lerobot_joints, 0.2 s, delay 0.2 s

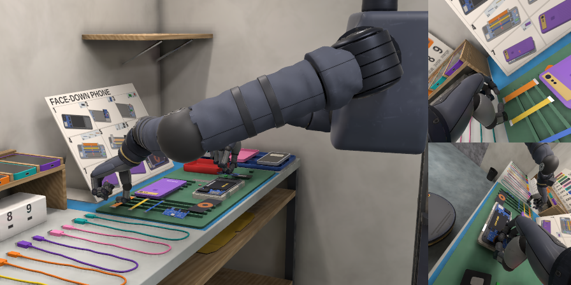R joints 12 49 -13 108 83 -81 -54, 430 -258 888, 0 2 -100, 21 98 2, 0, tips 18 35 106, 19 54 108, 6 45 63, -10 42 56, -22 42 51. L joints 67 21 -86 80 33 -60 64, 646 40 873, 7 -1 -100, -99 13 -7, 11, tips 17 -28 106, 17 -65 108, 6 -44 74, -10 -40 66, -21 -39 59. Torso joints 732. Base. Camera 54 1215 1291, 27 -94 -20, -96 -27 0
{"right_j1.pos": 11.9, "right_j2.pos": 48.7, "right_j3.pos": -13.0, "right_j4.pos": 108.1, "right_j5.pos": 82.8, "right_j6.pos": -80.9, "right_j7.pos": -54.1, "right_grip.pos": 0, "right_thumb_x.pos": 17.6, "right_thumb_y.pos": 35.4, "right_thumb_z.pos": 106.3, "right_index_x.pos": 18.8, "right_index_y.pos": 54.1, "right_index_z.pos": 108.0, "right_middle_x.pos": 6.3, "right_middle_y.pos": 44.6, "right_middle_z.pos": 63.1, "right_ring_x.pos": -10.0, "right_ring_y.pos": 42.2, "right_ring_z.pos": 55.9, "right_little_x.pos": -22.0, "right_little_y.pos": 42.1, "right_little_z.pos": 50.7, "left_j1.pos": 66.8, "left_j2.pos": 21.1, "left_j3.pos": -85.7, "left_j4.pos": 80.2, "left_j5.pos": 32.7, "left_j6.pos": -60.0, "left_j7.pos": 64.4, "left_grip.pos": 12, "left_thumb_x.pos": 17.2, "left_thumb_y.pos": -28.3, "left_thumb_z.pos": 106.0, "left_index_x.pos": 17.4, "left_index_y.pos": -65.4, "left_index_z.pos": 108.1, "left_middle_x.pos": 5.9, "left_middle_y.pos": -43.5, "left_middle_z.pos": 73.8, "left_ring_x.pos": -9.8, "left_ring_y.pos": -39.9, "left_ring_z.pos": 66.3, "left_little_x.pos": -21.4, "left_little_y.pos": -38.9, "left_little_z.pos": 59.4, "t1.pos": 731.8, "forward.pos": 0.0, "left.pos": 0.0, "turn_left.pos": 0.0}

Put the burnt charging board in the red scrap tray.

{"right_j1.pos": 13.8, "right_j2.pos": 50.1, "right_j3.pos": -10.4, "right_j4.pos": 105.0, "right_j5.pos": 84.1, "right_j6.pos": -80.9, "right_j7.pos": -51.7, "right_grip.pos": 0, "right_thumb_x.pos": 18.7, "right_thumb_y.pos": 42.4, "right_thumb_z.pos": 103.0, "right_index_x.pos": 19.8, "right_index_y.pos": 47.4, "right_index_z.pos": 103.9, "right_middle_x.pos": 6.3, "right_middle_y.pos": 44.4, "right_middle_z.pos": 63.7, "right_ring_x.pos": -10.5, "right_ring_y.pos": 41.7, "right_ring_z.pos": 56.6, "right_little_x.pos": -21.6, "right_little_y.pos": 42.1, "right_little_z.pos": 50.5, "left_j1.pos": 66.8, "left_j2.pos": 21.1, "left_j3.pos": -85.7, "left_j4.pos": 80.1, "left_j5.pos": 32.7, "left_j6.pos": -60.0, "left_j7.pos": 64.4, "left_grip.pos": 11, "left_thumb_x.pos": 17.0, "left_thumb_y.pos": -28.2, "left_thumb_z.pos": 106.5, "left_index_x.pos": 17.1, "left_index_y.pos": -65.3, "left_index_z.pos": 108.0, "left_middle_x.pos": 5.7, "left_middle_y.pos": -43.6, "left_middle_z.pos": 74.0, "left_ring_x.pos": -9.9, "left_ring_y.pos": -40.2, "left_ring_z.pos": 65.6, "left_little_x.pos": -20.9, "left_little_y.pos": -39.0, "left_little_z.pos": 58.6, "t1.pos": 731.8, "forward.pos": 0.0, "left.pos": 0.0, "turn_left.pos": 0.0}
